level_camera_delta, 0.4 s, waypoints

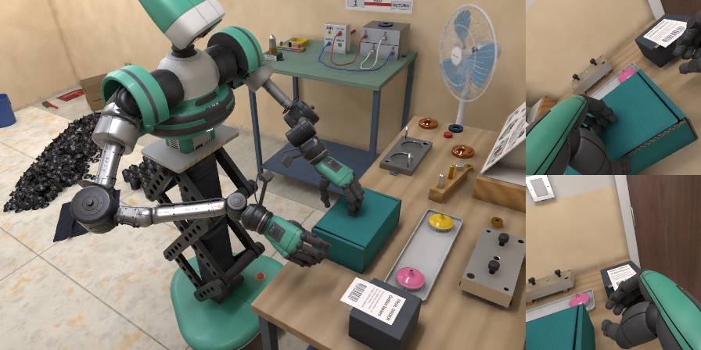R 82 692 713, 80 58 15, 32 -20 -92, 14, tips 15 32 124, 21 62 125, 4 61 125, -12 62 122, -28 64 109. L 144 702 862, 8 99 -6, -79 10 61, 58, tips 15 -12 124, 21 -83 126, 4 -86 125, -13 -83 122, -27 -84 109. Base. Camera 1651, -5 56 83, 100 9 0

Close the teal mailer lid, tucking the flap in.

R506499472463496501500t500500500i500500500m500500500r500500500l500500500 L497500502502500503501t500502500i500499500m500504500r500499500l500498500 B500500500
